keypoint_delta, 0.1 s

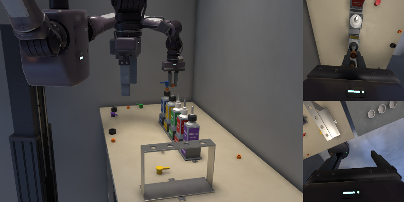R -55 184 740, 0 100 0, -8 0 -100, 110. L 113 374 1513, 0 100 0, -97 0 -22, 18. Base. Camera 634, 0 29 96, 100 -1 0

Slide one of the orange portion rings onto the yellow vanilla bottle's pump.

R500500500 L500505498509499503490500499 B500500500
